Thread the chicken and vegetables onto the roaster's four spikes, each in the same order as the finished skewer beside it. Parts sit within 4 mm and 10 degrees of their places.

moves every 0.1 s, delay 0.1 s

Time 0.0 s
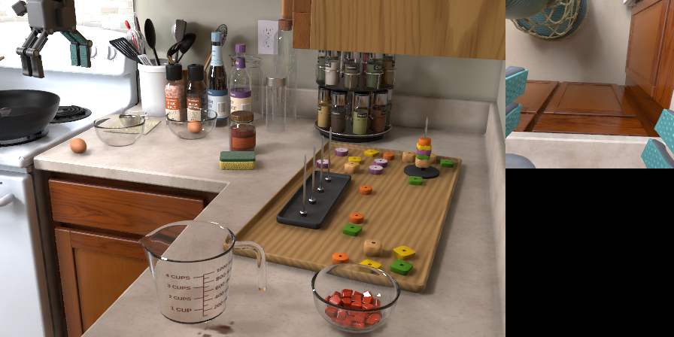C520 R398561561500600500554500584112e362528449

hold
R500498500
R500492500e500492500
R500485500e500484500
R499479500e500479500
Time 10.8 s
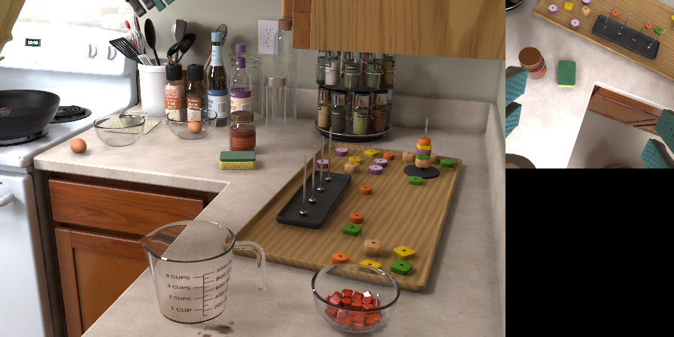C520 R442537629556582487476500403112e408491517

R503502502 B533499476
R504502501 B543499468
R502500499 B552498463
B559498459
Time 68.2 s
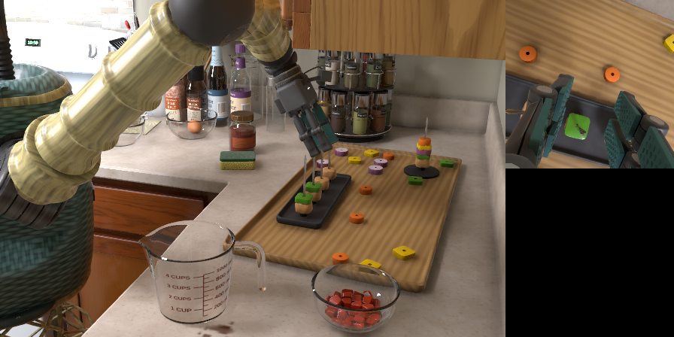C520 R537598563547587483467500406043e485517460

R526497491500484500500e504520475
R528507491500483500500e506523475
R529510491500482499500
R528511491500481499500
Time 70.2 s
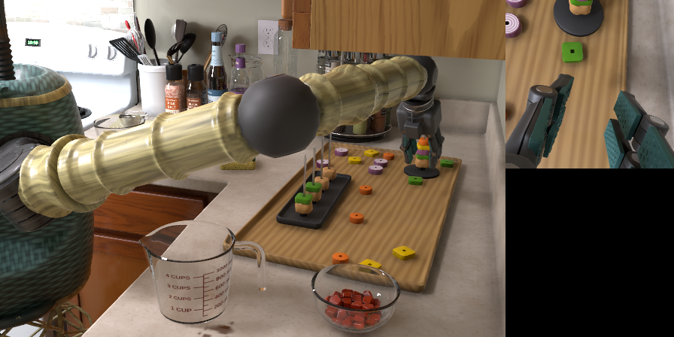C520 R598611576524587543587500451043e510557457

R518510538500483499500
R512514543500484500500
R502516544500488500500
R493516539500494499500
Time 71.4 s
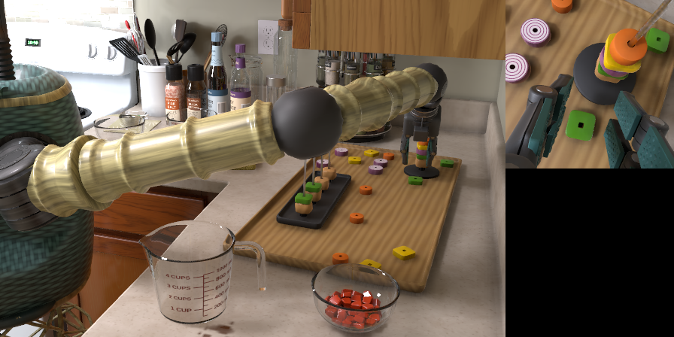C520 R601620602513587548597500474043e520565480

R499510500500498500500
R500518500500498500500
R500522500500498500500
R499520500
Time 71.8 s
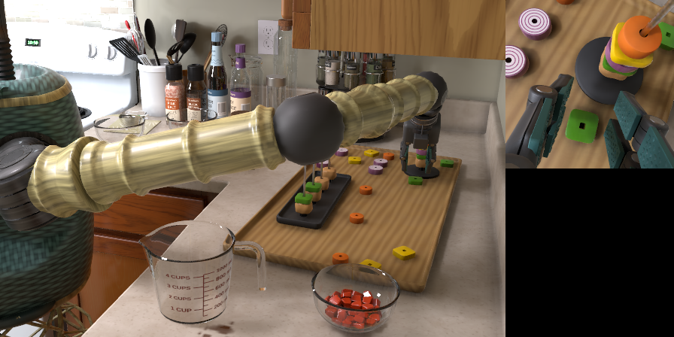C520 R601626602512587548597500477043e520568479

R499513500
R500505500
R500501501
hold
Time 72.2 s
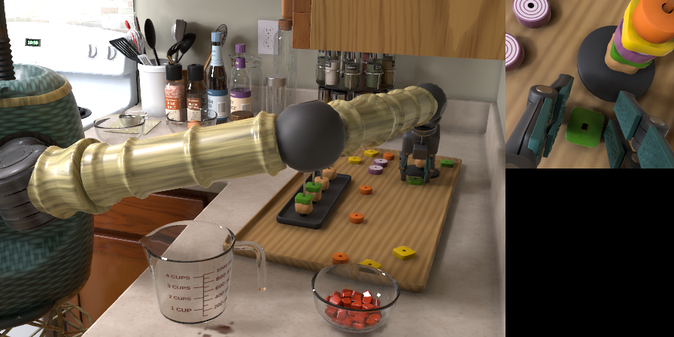C520 R601631601511587548597500477043e521570479

R499500500500500500487
hold
hold
hold
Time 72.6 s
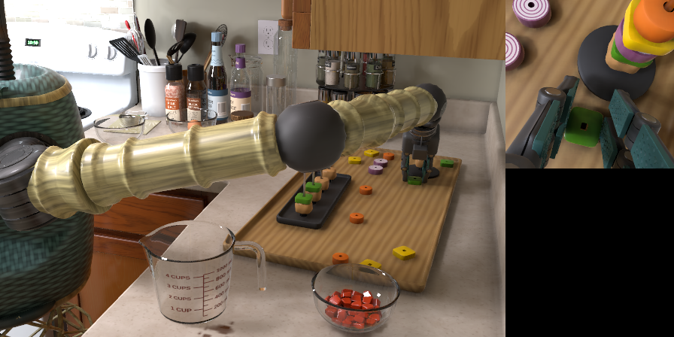C520 R601631601511587548597500477033e521571479

R500499501
R500493501
R500486501500501499500
R500480500500504499500
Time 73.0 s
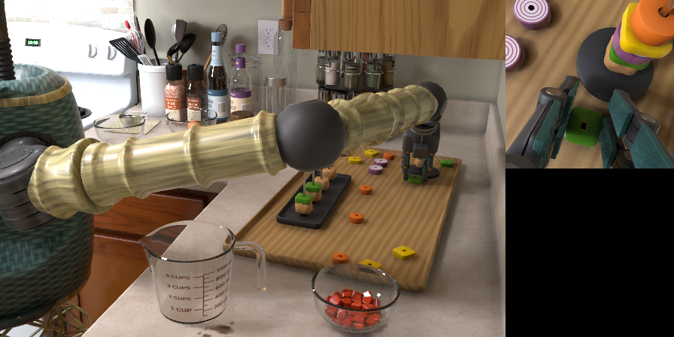C520 R601630602511587548597500477032e521570479

R499477500500508500500
R499475502500514500500
R498475504500518500500
R494474506500519500500
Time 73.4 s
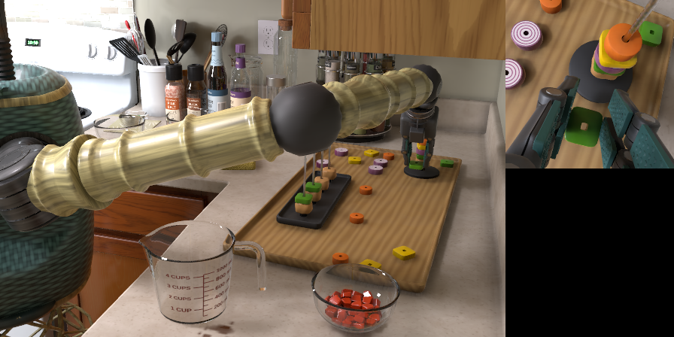C520 R601620602519587546592500462032e519563479

R490472510500518500500
R482470518500515500500
R474470526499512500500
R468472532499508500500
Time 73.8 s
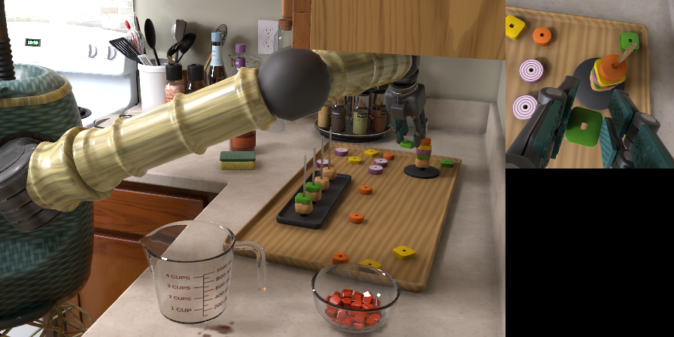C520 R595608608530587540580500441032e514550483

R465474534500505499500
R462476531500506500500
R461477524500510500500
R463481514500515500500
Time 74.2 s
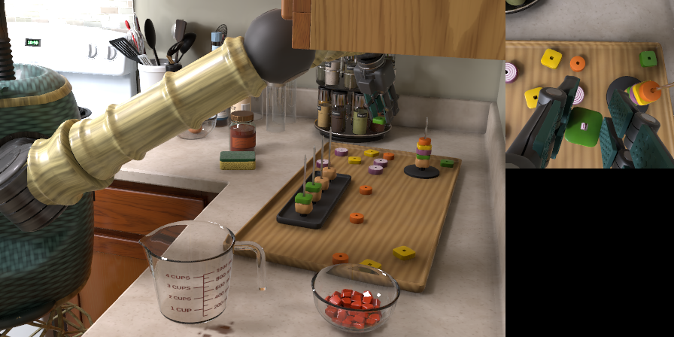C520 R580597621534587537573500432032e509537492

R467485505500518500500
R472488498500519500500
R476491493500519500500
R477493491500519500500
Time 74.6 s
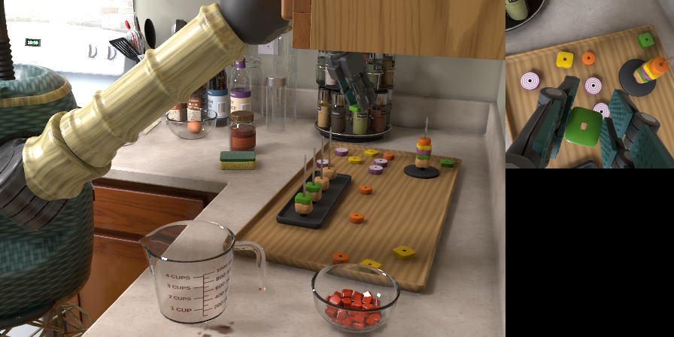C520 R566591623543586526553500415032e500523497

R479494490500519500500
R480494489500519501500
R480495487499520501500
R481495485499520500500
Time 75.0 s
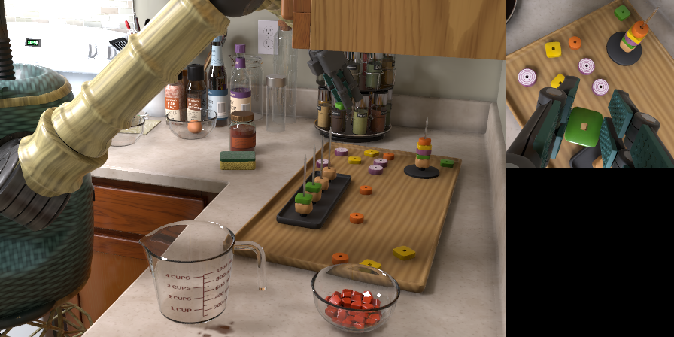C520 R557588618548586514527501404032e491512500

R482495484499519500500
R484496482500519500500
R487498478500519500500
R491498472499519500500
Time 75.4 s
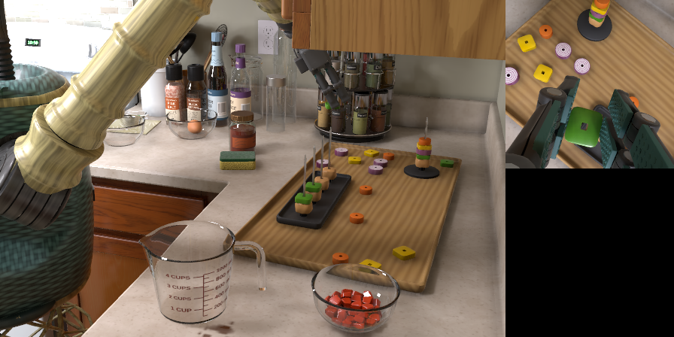C520 R550587611550586499498501400032e482504503

R496499466499519501500
R506503457500516501500
R515506452500512500500
R519507452500509500500
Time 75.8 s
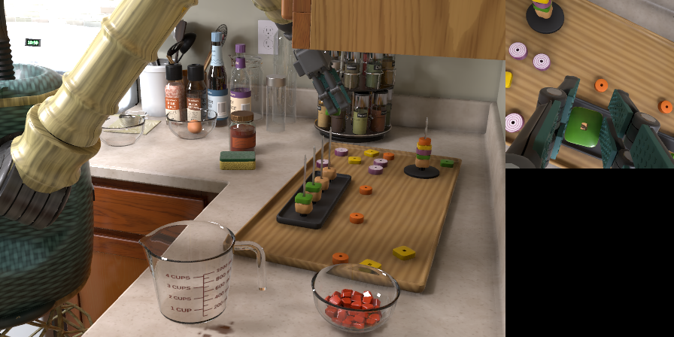C520 R550587595548587487473500404032e477500499

R519506457499507500500
R514504470499504500500
R509502482500503500500
R504501491
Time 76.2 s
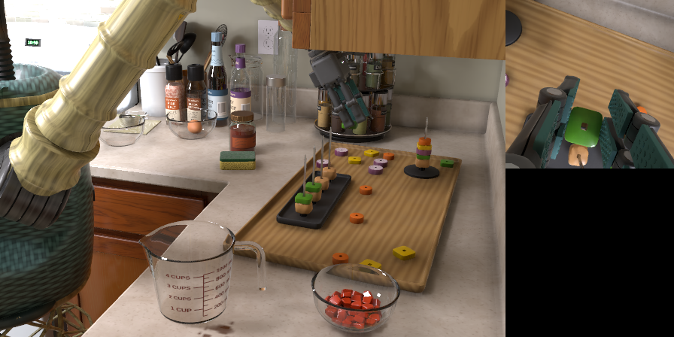C520 R557590578547587482464500407032e478502488

R501500498
R500499501499500500500
hold
R498500501
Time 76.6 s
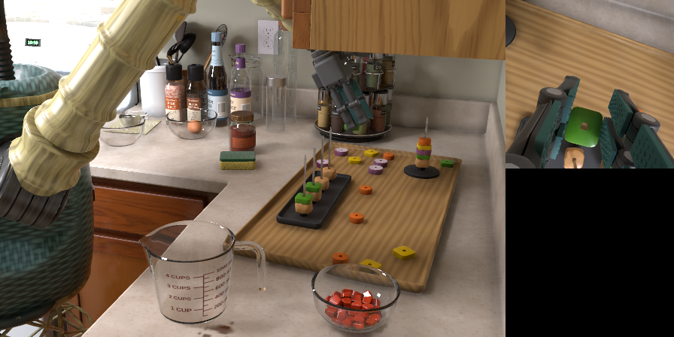C520 R558590577547587482463500407032e478502487

R493501501
R486501502
R475501504
R467503505
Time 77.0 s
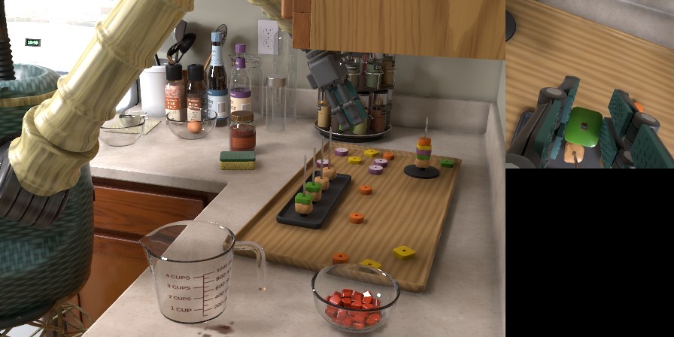C520 R553590578547587481463500407032e477501487

R469504505
R477507503
R488511502
R497514501
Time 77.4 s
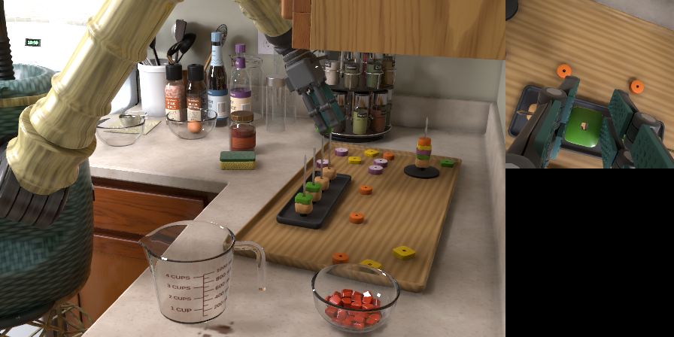C520 R542593579547586481463500407032e472498487

R500517500
R500521500
R499530500
R500539501
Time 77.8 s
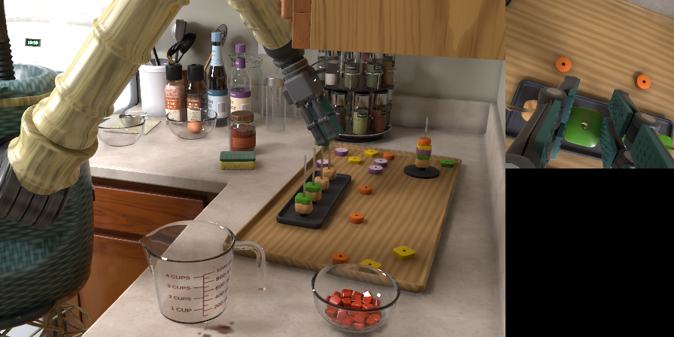C520 R542601579547586481463500407032e474499489

R500540500
R500537500
R499526500
R499516500
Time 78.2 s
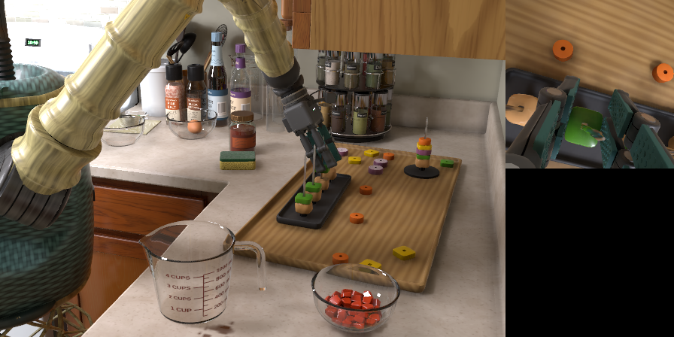C520 R542618580546587481463500407032e480503494

R499507500
R500502500500499500511
hold
R500500500500500500500
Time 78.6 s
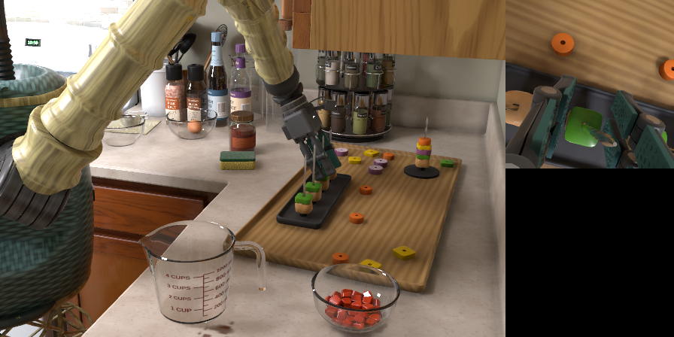C520 R542621579547586482464500407043e482504496

hold
hold
hold
R499493500
R499484501
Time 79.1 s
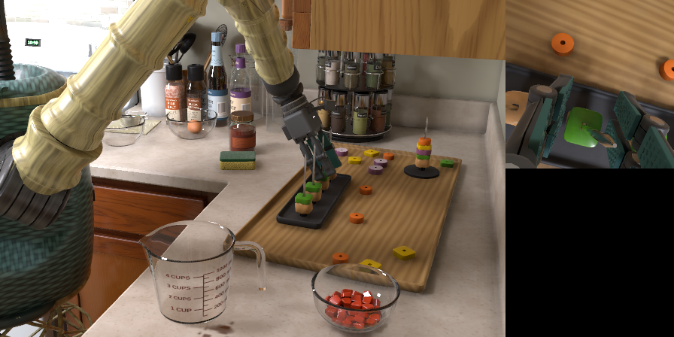C520 R542621579547587481464500407043e482504496

R499471501
R500460500
R500454500
R501453501
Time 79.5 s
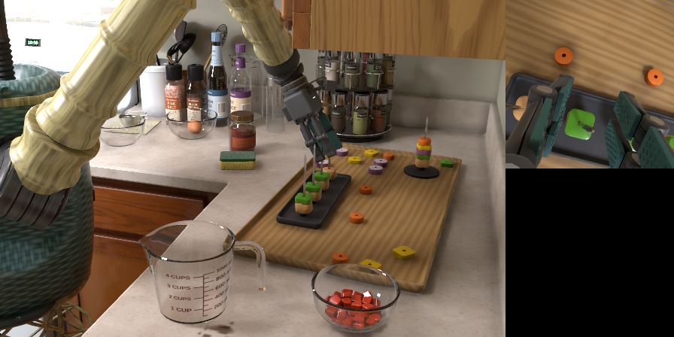C520 R542607580547587482464500407043e477501492

R504457504
R510463510500501499500
R520477518499501498500
R528490526499501498500
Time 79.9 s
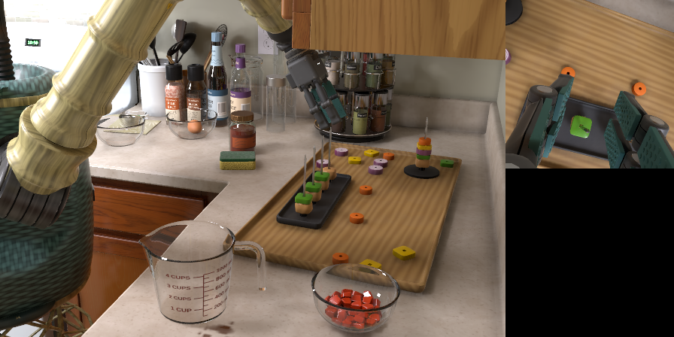C520 R544589582547586482463500407043e472498489

R533501530499501498500
R535506531499501497500
R535508532499501496500
R535508532499500496500
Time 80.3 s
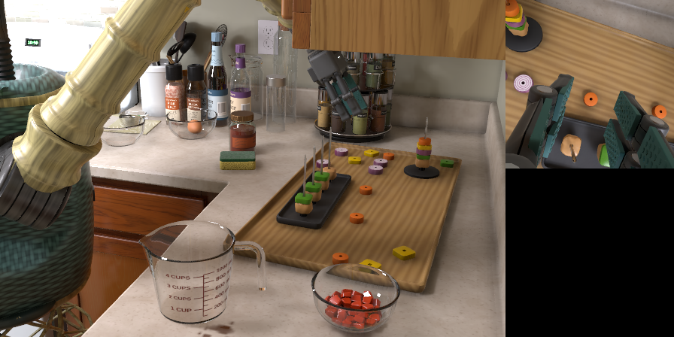C520 R559590595549585479461500408043e478501503

R535509532499500497500
R535509532499501497500
R536509532499501496500
R535508533
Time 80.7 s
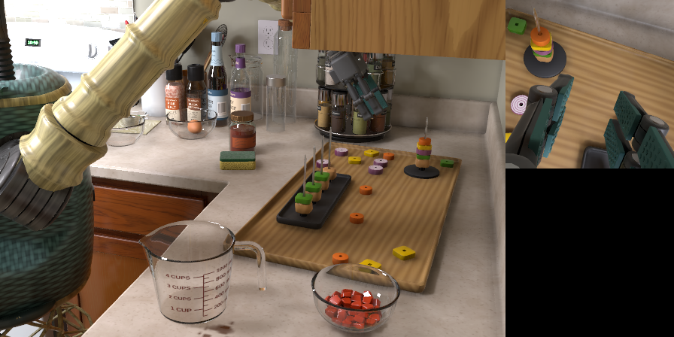C520 R574593608552582477460499408043e486509520

R535508532500500496500
R536508531499501496500
R536509532499501496500
R535509532499500496500
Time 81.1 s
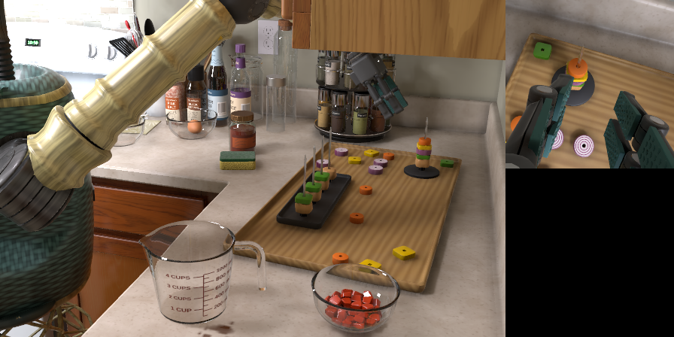C520 R590596622554580474458499409043e493520537

R536510530499500496500
R538512526499501496500
R540517520
R540522512499500497500
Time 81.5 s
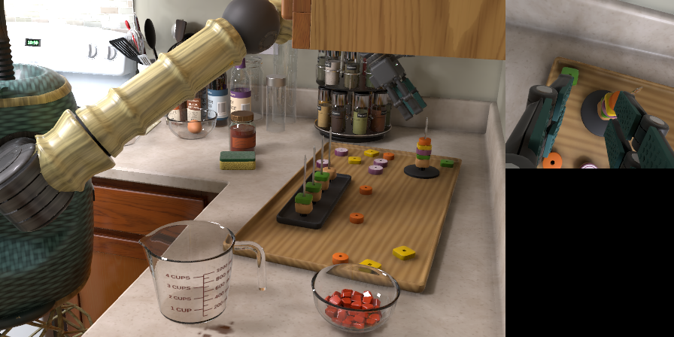C520 R606601634557578472457499410043e498537555

R540525502499500496500
R538528495
R535528489500499497500
R531527486
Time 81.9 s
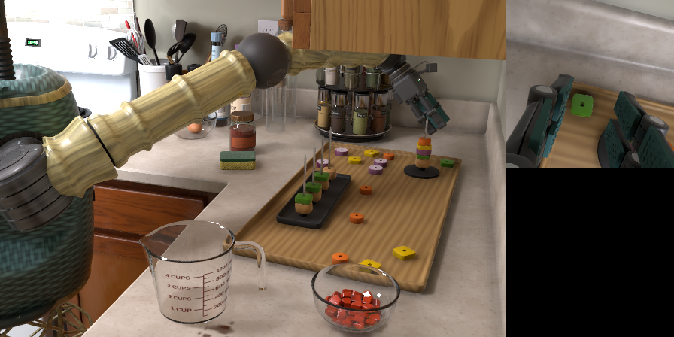C520 R623612634559576471457500410043e504557564

R523520488499500498500
R515513493
R506506497
hold
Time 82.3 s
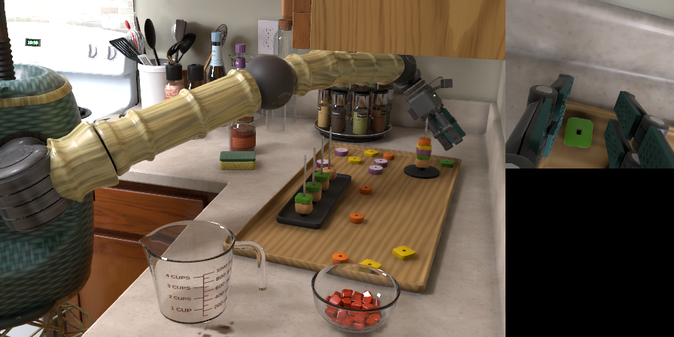C520 R631620630560575471457499410043e507569566

hold
hold
R501505501500500500460
R501509500500500500460
